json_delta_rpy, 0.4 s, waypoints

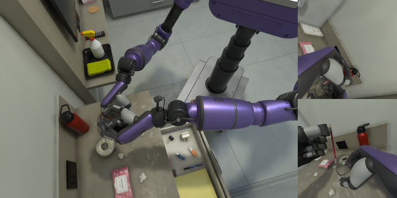R 890 -382 819, 50 65 -57, 79 -61 0, 69, tips 27 33 218, 37 128 219, 7 128 220, -22 123 213, -48 127 191. L 936 -403 1024, 2 -99 -11, -96 -5 27, 0, tips 30 -68 196, 32 -91 198, 11 -79 110, -18 -75 99, -39 -73 89. Camera 1041 -44 1710, -36 -28 -89, -51 86 -6

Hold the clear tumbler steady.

{"right": {"position": {"x": -0.1, "y": -0.2, "z": 0.3}, "rotation": {"roll": 0.1, "pitch": 0.0, "yaw": 0.0}, "grip": 0.33, "thumb": {"thumb_x": 0.5, "thumb_y": 9.2, "thumb_z": -1.1}, "index": {"index_x": -0.2, "index_y": -5.3, "index_z": -0.8}, "middle": {"middle_x": 0.1, "middle_y": -2.9, "middle_z": -1.4}, "ring": {"ring_x": 0.0, "ring_y": -0.1, "ring_z": 0.0}, "little": {"little_x": -0.1, "little_y": -0.2, "little_z": 0.0}}, "left": {"position": {"x": -8.9, "y": -9.9, "z": -1.6}, "rotation": {"roll": -7.9, "pitch": -2.5, "yaw": -0.5}, "thumb": {"thumb_x": 0.8, "thumb_y": -4.9, "thumb_z": -2.1}, "index": {"index_x": 1.0, "index_y": 5.8, "index_z": -3.0}, "middle": {"middle_x": -0.2, "middle_y": 0.0, "middle_z": 0.4}, "ring": {"ring_x": -0.3, "ring_y": 0.3, "ring_z": 0.3}, "little": {"little_x": 1.7, "little_y": 0.3, "little_z": 0.6}}}
